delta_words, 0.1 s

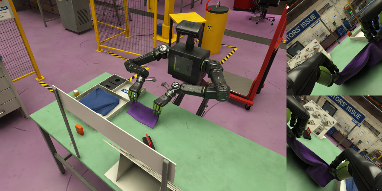R -76 961 1152, -19 91 -37, -42 -42 -81, 2, tips 15 35 124, 22 50 126, 6 53 128, -13 48 122, -28 48 109. L 65 963 1032, -32 91 -25, 72 40 56, 0, tips 15 -33 123, 22 -49 125, 3 -46 125, -12 -47 121, -28 -49 110. Base. Camera 1055, -1 62 78, 100 2 0

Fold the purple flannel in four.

R right 12 down 13 away 14 tipaway 0 close 2t505538480i497477489m499485492r500499500l500500500 L right 11 down 12 away 14 tipaway 0t504466484i497522488m502510494r500500500l500500500 B500500500
